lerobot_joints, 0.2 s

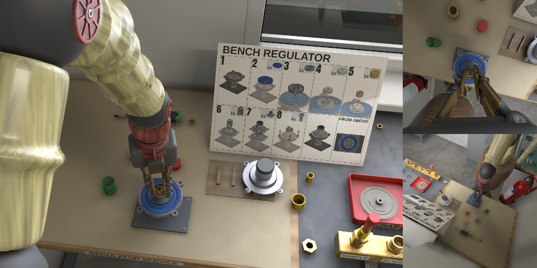R joints 8 3 41 111 0 25 157, 444 -54 127, 0 0 -100, 25 -97 0, 19. Torso joints 253. Camera -37 -179 950, 61 4 -79, 7 -100 1
{"j1.pos": 7.7, "j2.pos": 2.8, "j3.pos": 40.5, "j4.pos": 110.8, "j5.pos": 0.5, "j6.pos": 25.4, "j7.pos": 157.2, "grip.pos": 14, "t1.pos": 253.3}

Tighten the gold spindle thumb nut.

{"j1.pos": 7.6, "j2.pos": 2.6, "j3.pos": 40.5, "j4.pos": 111.0, "j5.pos": 0.4, "j6.pos": 25.4, "j7.pos": 157.8, "grip.pos": 8, "t1.pos": 253.4}
